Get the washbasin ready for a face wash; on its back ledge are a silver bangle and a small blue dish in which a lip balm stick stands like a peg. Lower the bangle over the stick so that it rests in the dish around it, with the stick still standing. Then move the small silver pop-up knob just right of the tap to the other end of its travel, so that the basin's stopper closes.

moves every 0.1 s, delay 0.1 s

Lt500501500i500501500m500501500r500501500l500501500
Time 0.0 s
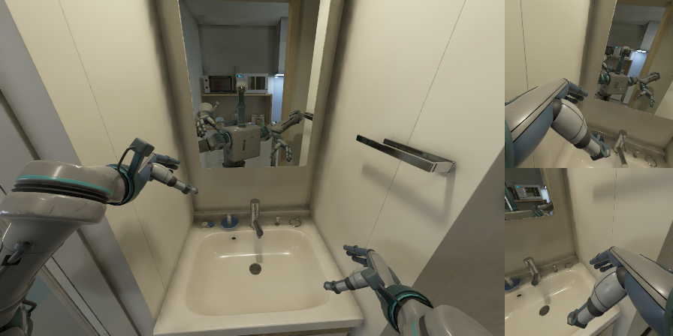C525 R552597317457571555570488570093t515490622i521603619m504605623r487605619l472601598e612553209 L457551342554559561561523424093t515510622i521397619m504395623r487394619l472398598e389593283

Lt500505498i500512503m500512501r499500499l500508504
Lt500506498i500515504m500516502r499512503l496508504
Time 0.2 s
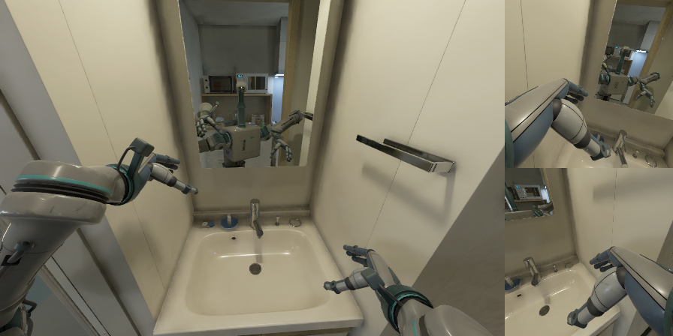C525 R552597317457571555570488570093t515490622i521603619m504605623r487605619l472601598e612553209 L457550342554559561561523424093t515510622i521397619m504396623r487395619l472399599e389593283

Lt500505498i500515503m499513502r497516504l495509504
Li500515502m499516500r496516503l497513504
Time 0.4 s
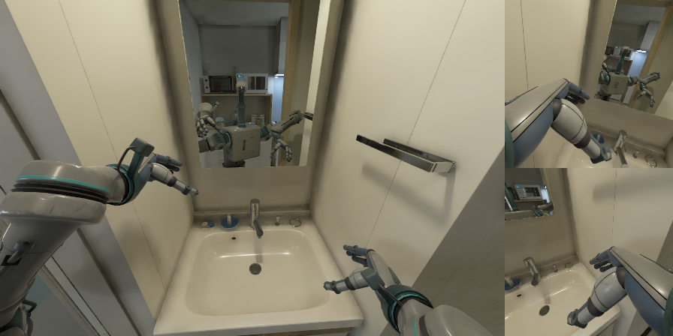C525 R552597317457571555570488570093t515490622i521603619m504605623r487605619l472601598e612553209 L457551342554559561561523424092t515514620i521408622m504407624r486400621l470405602e389593283

Li500510501m500516499r498516502l498514504
Li500509500m501515498r500516501l498514503
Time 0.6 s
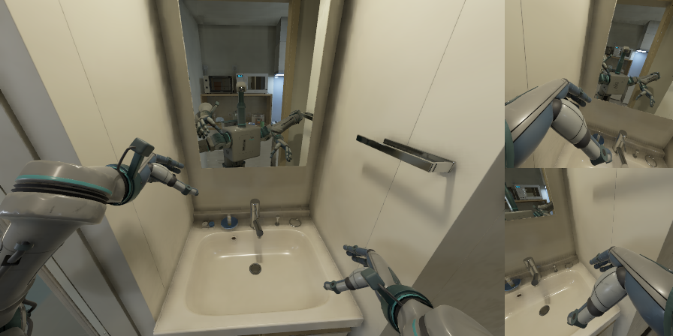C525 R552597317457571555570488570093t515490622i521603619m504605623r487605619l472601598e612553209 L457551342554559561561523424085t515516620i521417623m503415625r484411623l467413604e389593283

Li500504500m501515497r502516500l500513502
Lm501515496r502515499l502513501
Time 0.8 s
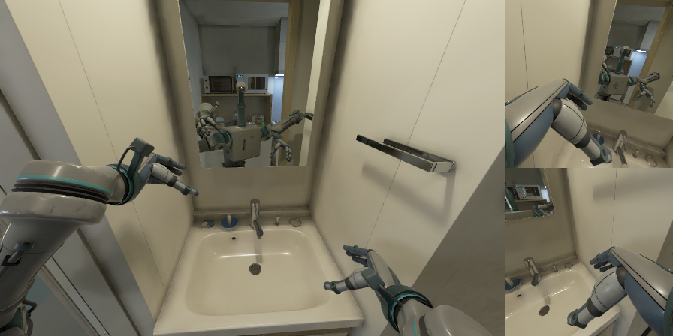C525 R552597317457571555570488570093t515490622i521603619m504605623r487605619l472601598e612553209 L457551342554559561561523424078t515516620i521422623m504425623r484421624l466421606e389593283

Li500501500m500514495r502515498l504512500
Lm500514495r502515497l505512499
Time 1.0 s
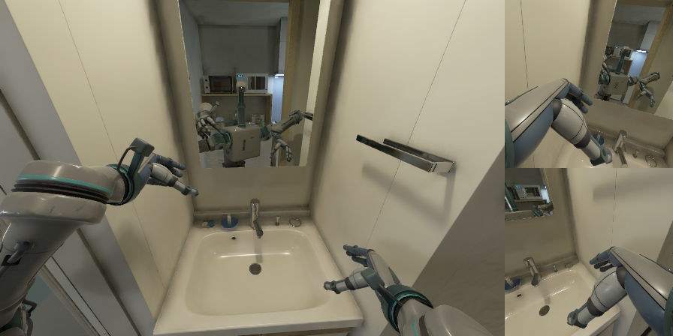C525 R552597317457571555570488570093t515490622i521603619m504605623r487605619l472601598e612553209 L457551342554559561561523424072t515516620i521422623m504435621r485430623l468429607e389593283

Lm500513494r502515496l505512498
Lm501513493r502514495l505511497
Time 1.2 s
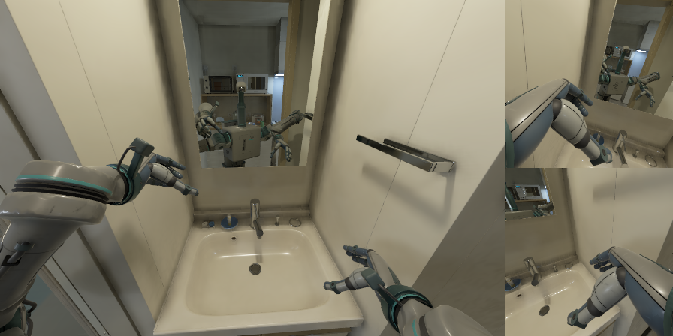C525 R552597317457571555570488570093t515490622i521603619m504605623r487605619l472601598e612553209 L457551342553559561561523424068t515516620i521423623m504443618r487440621l471437606e389593283

Lm501512492r502514494l504511497
L501494494501499499500m501512491r502514493l504511496
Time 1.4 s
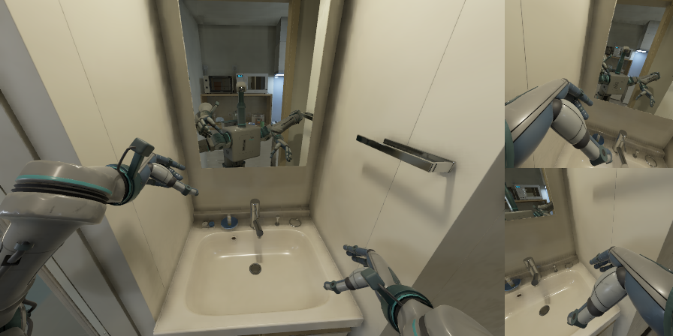C525 R552597317457571555570488570093t515490622i521603619m504605623r487605619l472601598e612553209 L457551342553559561561523424064t515516620i521423623m505451613r488449618l474444605e389593283

L504485485502499498500m500511491r502513492l504511495
L507475477503498497500m500510490r502512492l504510495
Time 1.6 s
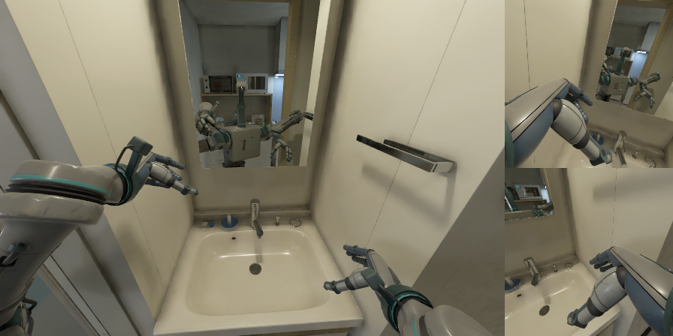C525 R552597317457571555570488570093t515490622i521603619m504605623r487605619l472601598e613553209 L457549340554558562562523425060t515516620i521423623m505458608r489457614l476451602e389592283

L509468474503497497500m500509490r501508493l504510494
L509469479503498497500m500508490r501506494l505509493
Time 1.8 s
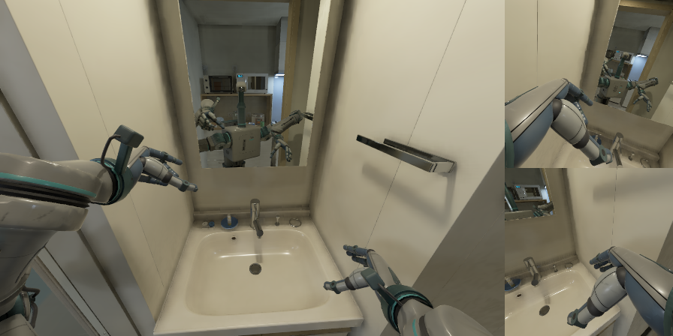C525 R552597317457571555570488570093t515490622i521603619m504605623r487605619l472601598e613553209 L459543335554555564564523427057t515516620i521423623m505464602r490465609l478457599e390588286

L507476487502499498500m500506491r500504495l504508493
L505481491501499498500m500503493r500503495l504506494
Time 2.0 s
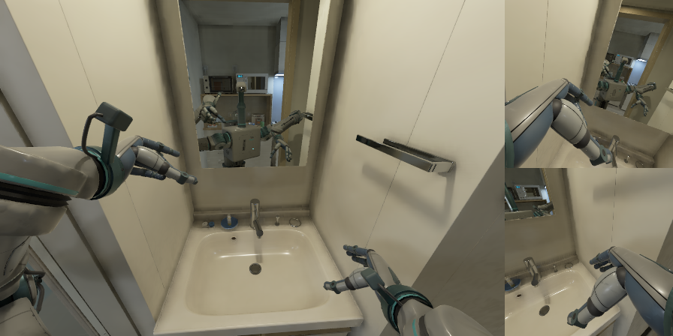C525 R552597317457571555570488570093t515490622i521603619m504605623r487605619l472601598e612553209 L461536331554552566565524428055t515516620i521423623m505469596r491468605l480463595e392582290

L504482492501499498500m500501495r500502496l503504495
L505482493502499499500m500500495r500502496l502502496
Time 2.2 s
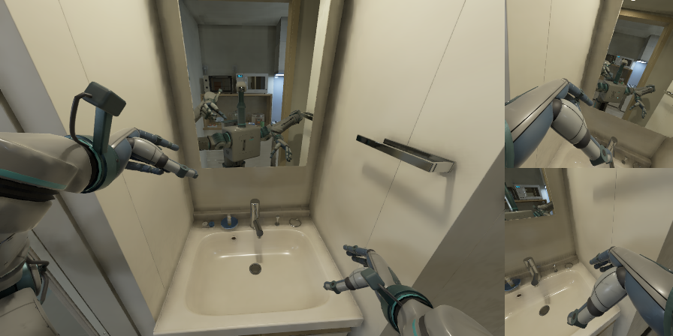C525 R552597317457571555570488570093t515490622i521603619m504605623r487605619l472601598e613553209 L462532329554551567566523428054t515516620i521423623m505471591r491469603l481467591e394577292

L506481493502499499500m500500495r501502495l502501497e505478498
L506480494501498499500m500500495r501502495l502501497e502476493
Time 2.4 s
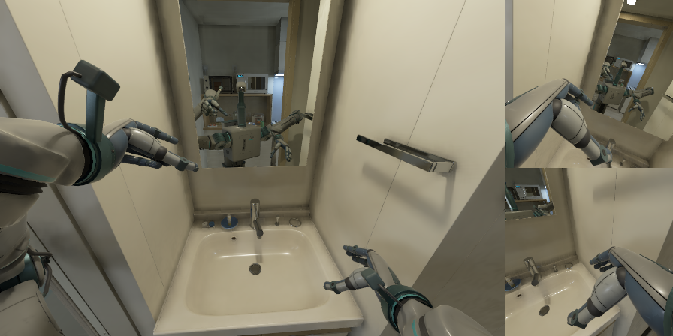C525 R552597317457571555570488570093t515490622i521603619m504605623r487605619l472601598e612553209 L463528328554550568567524429054t515516620i521423623m505471588r491470601l482468589e395574294

L505477494502499499500m500500496r501502495l502501496e503476492
L506477496502500499500r500502495
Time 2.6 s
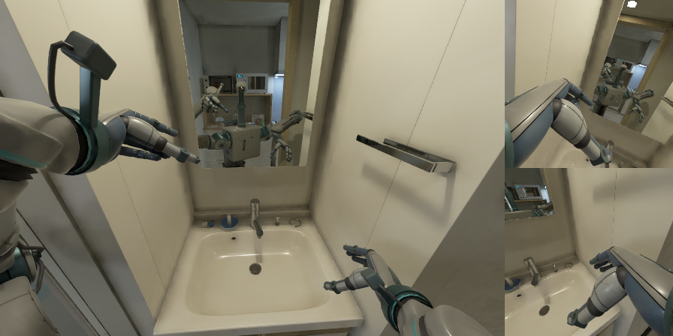C525 R552597317457571555570488570093t515490622i521603619m504605623r487605619l472601598e612553209 L464523327554549569568523430054t515516620i521423623m505471585r491471598l483469587e396568293

L505483498502500499500r500502495l501501497
L503492499r500502495l501501496
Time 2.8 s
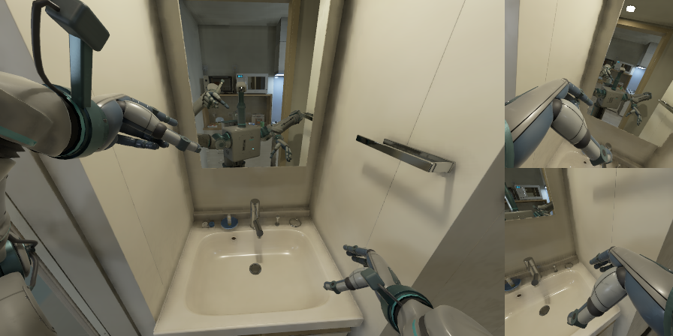C525 R552597317457571555570488570093t515490622i521603619m504605623r487605619l472601598e612553209 L466519326554548569568524430054t515516620i521423623m505471584r492472595l483470584e397564292

Lr500502495
Lr500501495l501500497
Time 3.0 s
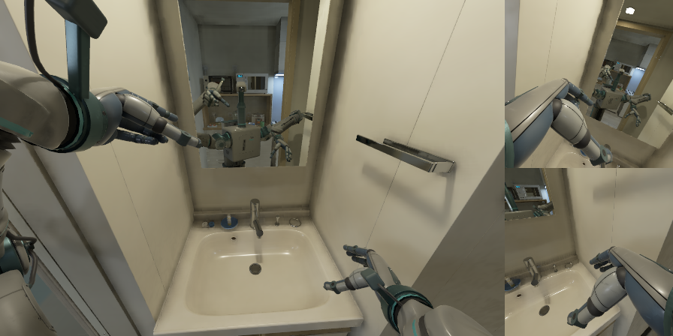C525 R552597317457571555570488570093t515490622i521603619m504605623r487605619l472601598e612553209 L466517326554547570568524431054t515516620i521423623m505471584r492473593l483471582e398562291

Lr500501495l501500497
Lr500501495l500500497
Lr500501495l500500497
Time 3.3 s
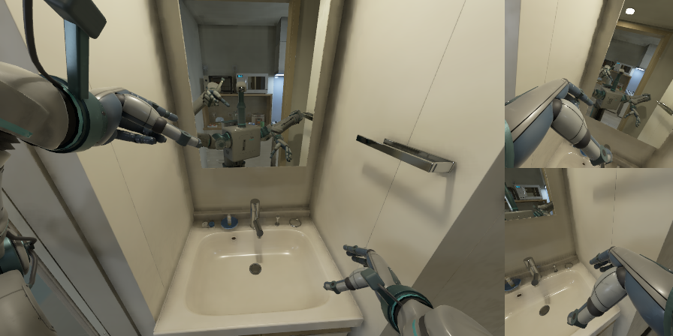C525 R552597317457571555570488570093t515490622i521603619m504605623r487605619l472601598e612553209 L466517326554547570568524431054t515516620i521423623m505471584r492474589l484472578e398562292

L505508502r500501495l500500497
L514525505501502502500r500500495l501500497
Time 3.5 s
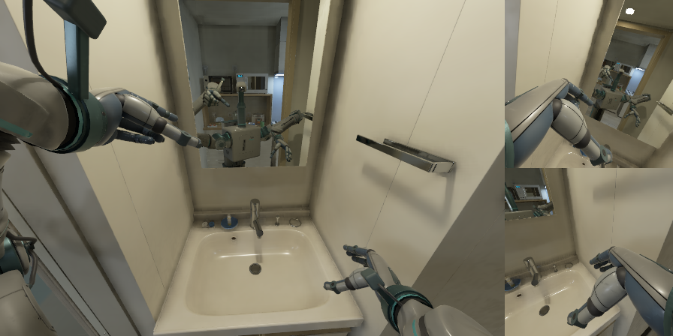C525 R552597317457571555570488570093t515490622i521603619m504605623r487605619l472601598e612553209 L466518326554547570568524431054t515516620i521423623m505471584r492474586l483472576e398562292

L521539507501503504500r500500495e498518508
L523544506501504505500r500500495e499519508
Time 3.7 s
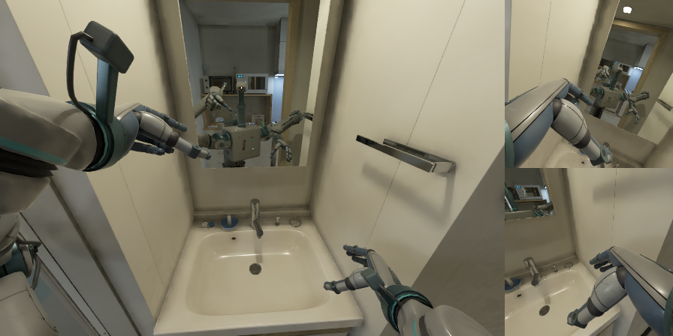C525 R552597317457571555570488570093t515490622i521603619m504605623r487605619l472601598e612553209 L470525327555547569566526430054t515516620i521423623m505471584r492474584l484472574e397564292

L522544506500504505500r500500495
L517534504500503504500
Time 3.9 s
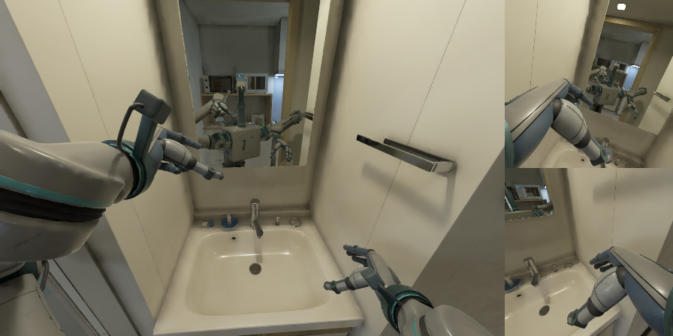C525 R552597317457571555570488570093t515490622i521603619m504605623r487605619l472601598e612553209 L475534328555549568563529428054t515516620i521423623m505471584r492474582l484472573e397568294

L508516502
hold
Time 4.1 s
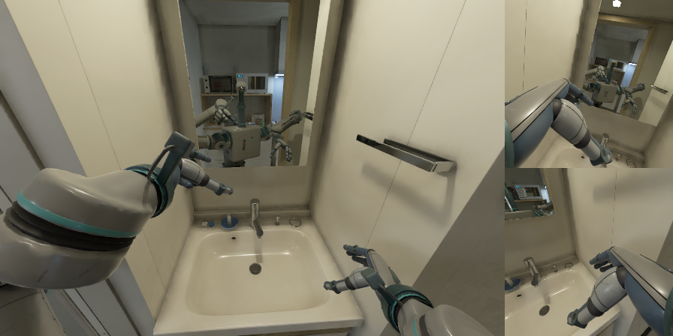C525 R552597317457571555570488570093t515490622i521603619m504605623r487605619l472601598e612553209 L478541329554550567561531427054t515516620i521423623m505471584r492474581l484472572e396571294

hold
hold
hold
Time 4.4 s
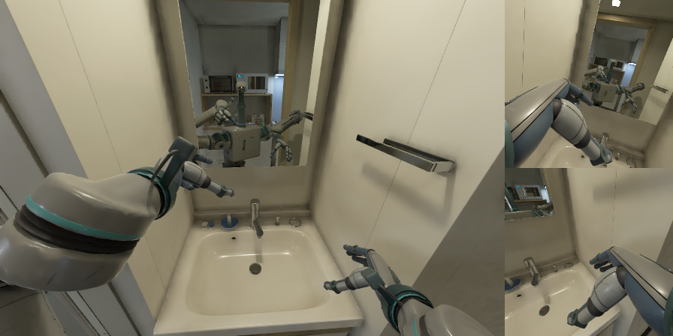C525 R552597317457571555570488570093t515490622i521603619m504605623r487605619l472601598e612553209 L479541329555550567561531427054t515516620i521423623m505471584r492474581l484472572e396571295

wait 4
L500499500500500501500
L500493499499502502500
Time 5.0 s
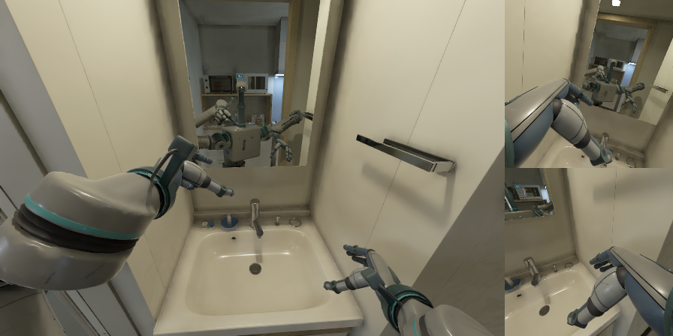C525 R552597317457571555570488570093t515490622i521603619m504605623r487605619l472601598e612553209 L479541329555550567561531427054t515516620i521423623m505471584r492474581l484472572e396571295

L499482496498504502500
L498469491497507504500
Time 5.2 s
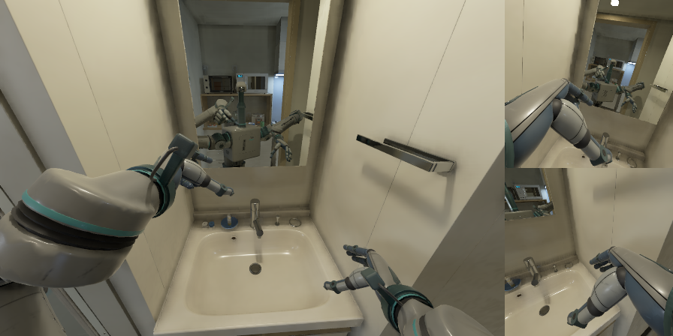C525 R552597317457571555570488570093t515490622i521603619m504605623r487605619l472601598e612553209 L478540329555552566560531426054t515516620i521423623m505471584r492474581l484472572e397571295

L497460485496511505500
L497453478496515506500
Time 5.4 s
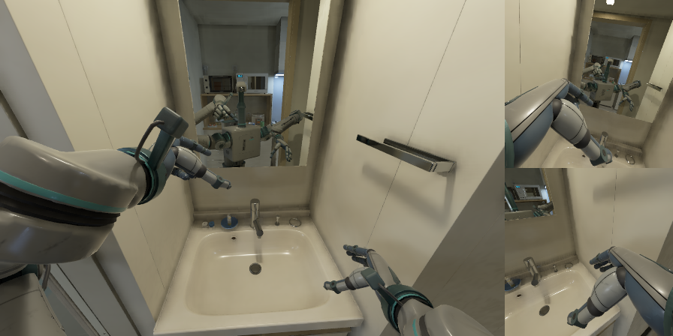C525 R552597317457571555570488570093t515490622i521603619m504605623r487605619l472601598e612553209 L478533327556554562555531423054t515516620i521423623m505471584r492474581l484472572e398567294

L497453472498517506500e509478499
L497456469499518505500e509479499
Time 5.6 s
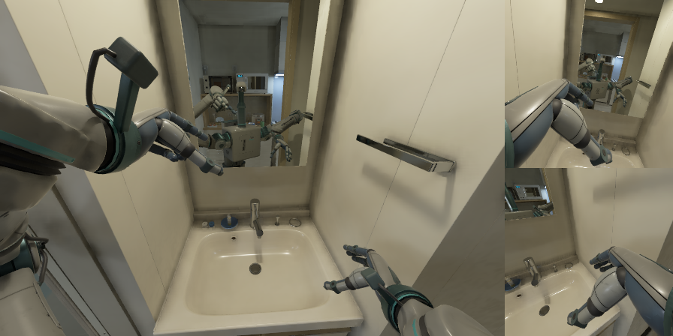C525 R552597317457571555570488570093t515490622i521603619m504605623r487605619l472601598e612553209 L478524323560559554545531416054t515516620i521423623m505471584r492474581l484472572e399562294

L497465472500516504500e507483498
L497477479501512503500
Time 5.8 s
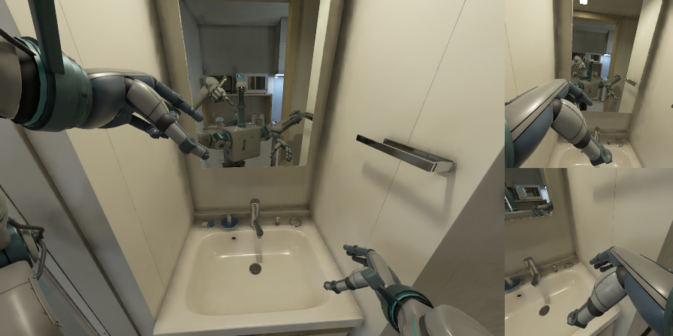C525 R552597317457571555570488570093t515490622i521603619m504605623r487605619l472601598e612553209 L477514315564562545532531411054t515516620i521423623m505471584r492474581l484472572e401558294

L499488488
L500496496500502500500
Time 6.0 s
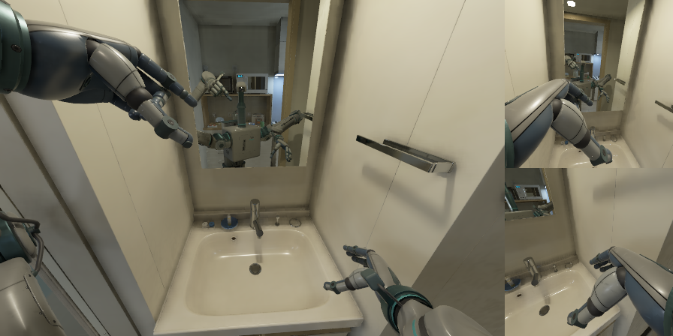C525 R552598317457571555570488570093t515490622i521603619m504605623r487605619l472601598e612553209 L476509310566564539522533408054t515516620i521423623m505471584r492474581l484472572e402555293

hold
hold
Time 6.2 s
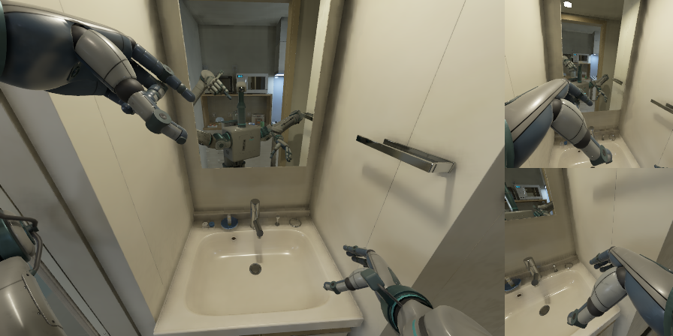C525 R552598317457571555570488570093t515490622i521603619m504605623r487605619l472601598e613553209 L476508309567564538521533408054t515516620i521423623m505471584r492474581l484472572e402554293

hold
hold
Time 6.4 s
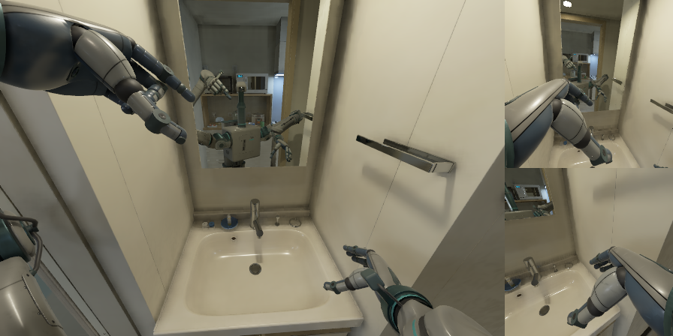C525 R552598317457571555570488570093t515490622i521603619m504605623r487605619l472601598e613553209 L476508309567564538521533408054t515516620i521423623m505471584r492474581l484472572e402555293

L504501501500501501500
L510504502499503502500
L516507503499504504500
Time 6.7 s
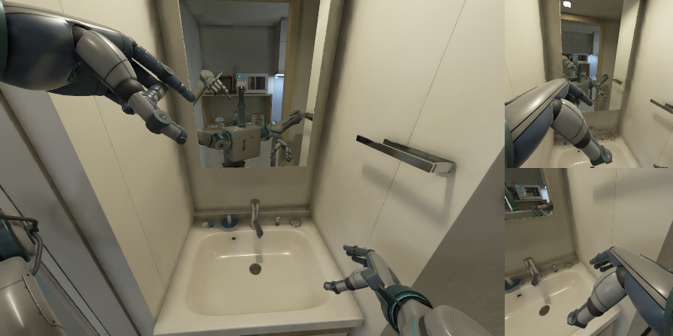C525 R552597317457571555570488570093t515490622i521603619m504605623r487605619l472601598e613553209 L477508309567564537520533408054t515516620i521423623m505471584r492474581l484472572e403554293

L523509503498506506500e504494500
L530512504497508507500e505492499
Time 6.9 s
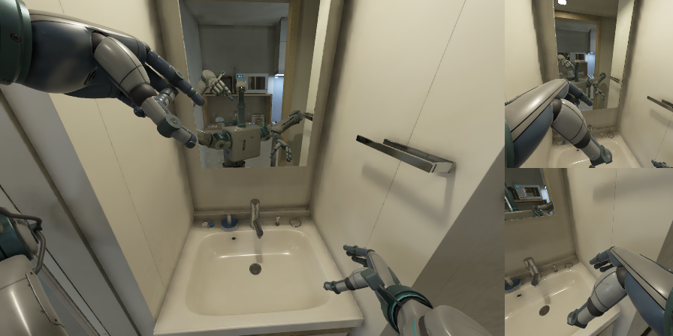C525 R552597317457571555570488570093t515490622i521603619m504605623r487605619l472601598e613553209 L480509310566566535516533407054t515516620i521423623m505471584r492474581l484472572e404554294

L535515504497510508500e507491500
L540518505497512509500e508491502
